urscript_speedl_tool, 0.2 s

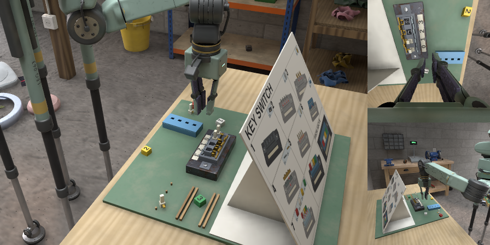R 48 529 791, 1 100 -1, -88 1 47, 15. Base. Camera 642, 0 59 81, 100 1 0

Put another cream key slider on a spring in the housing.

speedl(in_tool([-0.203, 0.213, 0.026, -0.03, 0.01, 0.35]), a=5)
rq_move(223)
set_base([0.000, 0.000, 0.00])
